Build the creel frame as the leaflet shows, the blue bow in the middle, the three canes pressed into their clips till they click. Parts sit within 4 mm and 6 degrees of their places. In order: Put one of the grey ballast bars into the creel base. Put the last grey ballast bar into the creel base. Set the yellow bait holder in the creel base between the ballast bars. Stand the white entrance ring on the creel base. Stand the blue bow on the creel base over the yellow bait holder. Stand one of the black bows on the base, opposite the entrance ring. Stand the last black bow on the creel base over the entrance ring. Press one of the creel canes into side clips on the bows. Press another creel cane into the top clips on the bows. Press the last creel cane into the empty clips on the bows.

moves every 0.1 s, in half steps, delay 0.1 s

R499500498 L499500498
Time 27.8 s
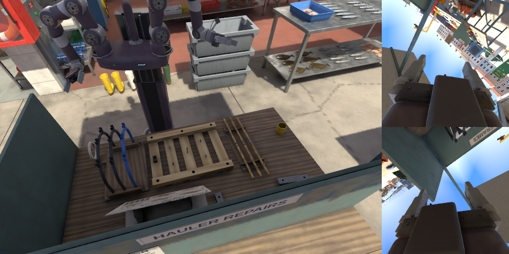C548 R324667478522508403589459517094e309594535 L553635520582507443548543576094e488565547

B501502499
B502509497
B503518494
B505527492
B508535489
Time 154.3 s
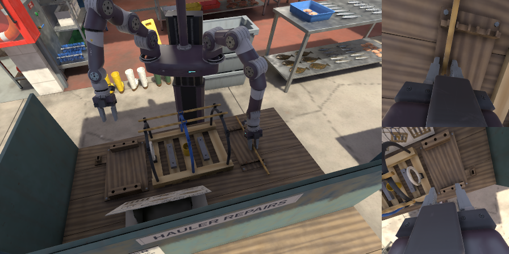C548 R388681423501594465400498494048e405567475 L584757429509593464403500476030e570636460

hold
hold
hold
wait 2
L498480501
L497460499500502500500
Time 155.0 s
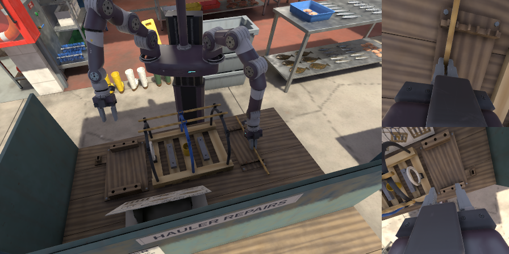C548 R388681423501594465400498494048e405567475 L584757429509593464403500476011e570636460

L490448492500508500500
L478444486500514500500
L471438480500518500500
L467432476500522500500
L460420470500528500500
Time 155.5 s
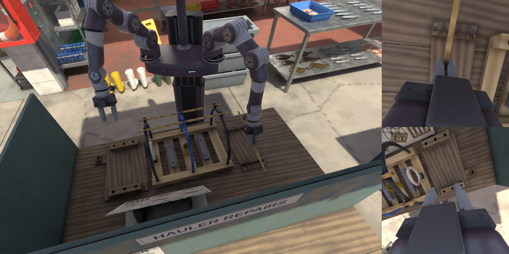C548 R388681423501594465400498494048e405567474 L579742425505593463401500487011e568622458

L454412466499532503500
L451408465499532503500
L451408465501532502500
L451408465500532500500
L451408465500534500500
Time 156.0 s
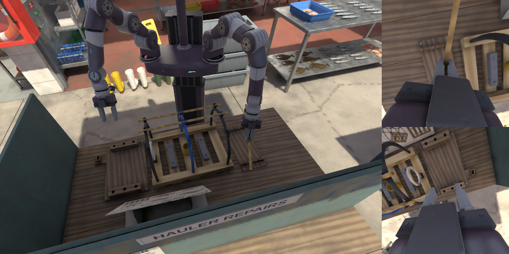C548 R388681423501594465400498494048e405567474 L567719416495593463401500515011e562600454

L451408465499534503500
L452410467499532503500
L450412468501534502500
L446412468501534502500
L439418468500536500500
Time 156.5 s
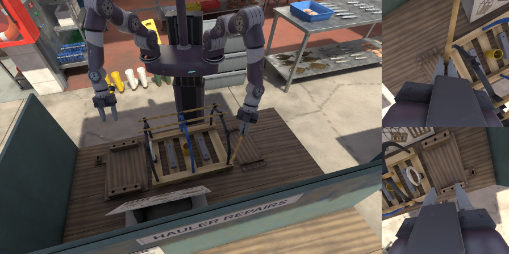C548 R388681423501594465400498494048e405567475 L554694406483593467411500545011e553580453

L434426471500536500500
L427436474501538502500
L420448479501538502500
L413464483500536500500
L406478486498536501500
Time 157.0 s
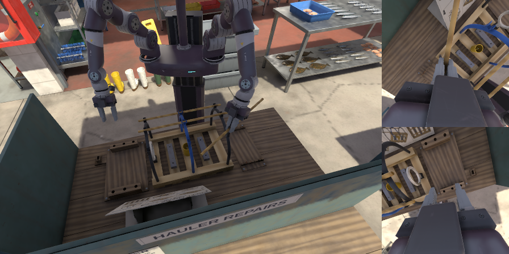C548 R388681423501594465400498494048e405567475 L534677399473593475431500572011e541570456

L400496493499536503500
L398510498499534503500
L397522501498532501500
L401526504500532500500
L407526503501528502500
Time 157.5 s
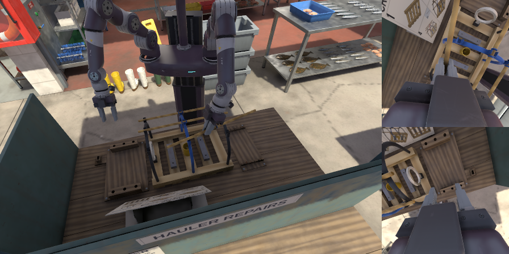C548 R388681423501594465400498494048e405567475 L507679397467593484458500591011e528572452

L416526503499524503500
L428526502498520501500
L436526499498514501500
L452526496499508503500
L467522495
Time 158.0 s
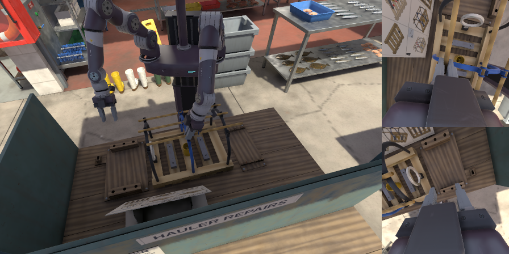C548 R388681423501594465400499494048e405567475 L486687397464593491476500597011e516580448

L484514499500500500500
hold
hold
hold
L501498502
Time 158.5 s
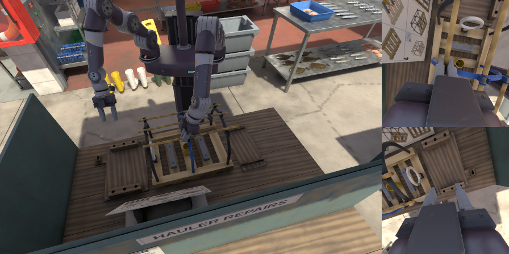C548 R388681423501594465400499494048e405567475 L483689396464593491476500597011e513583446

L498498501
L491504500
L481508498500498500500
L481512498
L487514500
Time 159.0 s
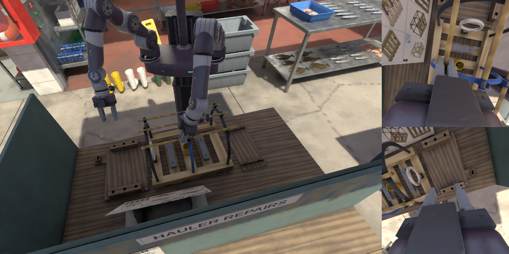C548 R388681423501594465400499494048e405567475 L480691396464593491475500597011e511584445

L494518501
L499520503
L502520504
L503518501
L503516501
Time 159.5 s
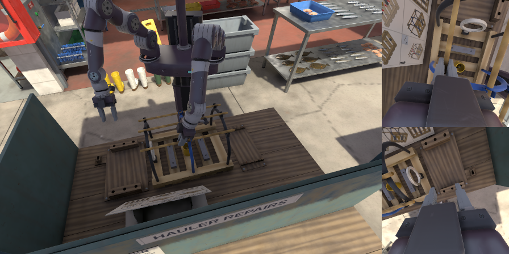C548 R388681423501594465400499494048e405567475 L479696395464593491475500597011e510588444

L502514504
L502516504
L502520504
L502522504
L502520504
